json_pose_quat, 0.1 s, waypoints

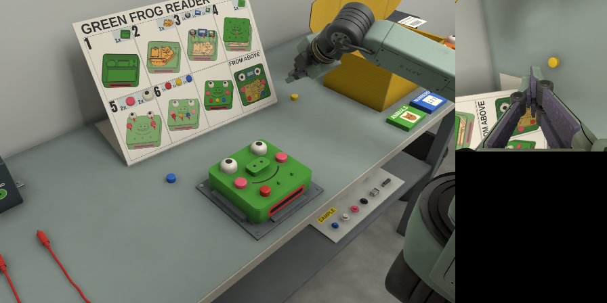R 789 -272 85, 67 -13 -74, -74 0 -67, 0. Camera 162 342 555, 64 -42 -64, -56 -83 -1
{"arm": {"position": [0.789, -0.272, 0.085], "rotation": [0.210, -0.643, 0.674, -0.297], "gripper": 0.000}}

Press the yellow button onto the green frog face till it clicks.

{"arm": {"position": [0.810, -0.295, 0.061], "rotation": [0.251, -0.609, 0.695, -0.289]}}
